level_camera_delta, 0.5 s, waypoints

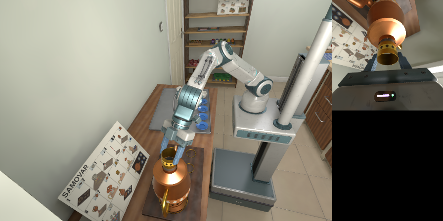R -30 488 367, -37 86 -35, 69 0 -72, 57. Camera 827, -5 61 79, 100 8 0

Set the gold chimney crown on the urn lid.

R498514497510500490490
